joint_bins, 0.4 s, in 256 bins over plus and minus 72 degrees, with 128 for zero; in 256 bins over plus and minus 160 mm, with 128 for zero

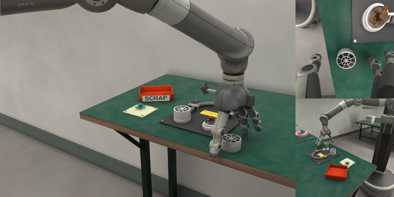R joints 68 80 20 45 -42 68 -45, 422 -641 32, 0 0 -100, 90 -43 0, 147, tips 0 -86 178, 30 117 163, 0 84 179, -30 112 167. Torso joints 869. Camera -487 -722 508, 88 32 -36, 33 -94 -5

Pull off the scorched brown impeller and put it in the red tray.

128 127 128 129 128 128 128 240 128 135 128 128 129 127 128 121 128 128 135 123 128
